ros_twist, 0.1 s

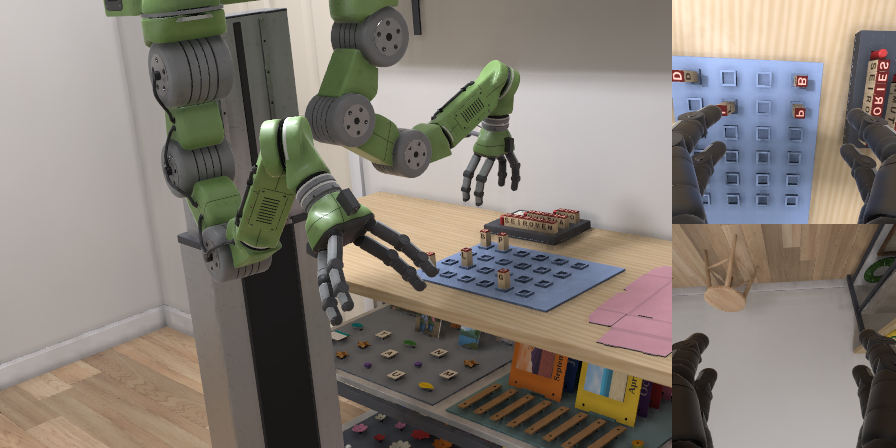R 567 -239 1083, 71 0 -71, 0 100 0, 126, tips 18 -74 147, 18 74 147, -18 74 147, -18 -74 147. L 47 545 960, -17 1 -99, -6 100 2, 110, tips 18 63 147, 18 -63 147, -18 -63 147, -18 63 147. Base. Camera 1446 -980 1518, -76 58 -28, 63 77 -10

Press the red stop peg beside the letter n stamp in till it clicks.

right_twist: {linear: {x: 0.000, y: -0.003, z: -0.001}, angular: {x: 0.02, y: 0.00, z: 0.00}}
right_gripper: {position: 0.126}
right_thumb: {thumb_x: 0.000, thumb_y: 0.000, thumb_z: 0.000}
right_index: {index_x: 0.000, index_y: 0.000, index_z: 0.000}
right_middle: {middle_x: 0.000, middle_y: 0.000, middle_z: 0.000}
right_ring: {ring_x: 0.000, ring_y: 0.000, ring_z: 0.000}
left_twist: {linear: {x: 0.039, y: -0.103, z: 0.005}, angular: {x: -0.01, y: -0.04, z: -0.02}}
left_gripper: {position: 0.110}
left_thumb: {thumb_x: 0.000, thumb_y: 0.000, thumb_z: 0.000}
left_index: {index_x: 0.000, index_y: 0.000, index_z: 0.000}
left_middle: {middle_x: 0.000, middle_y: 0.000, middle_z: 0.000}
left_ring: {ring_x: 0.000, ring_y: 0.000, ring_z: 0.000}
cmd_vel: {linear: {x: 0.000, y: 0.000}, angular: {z: 0.00}}
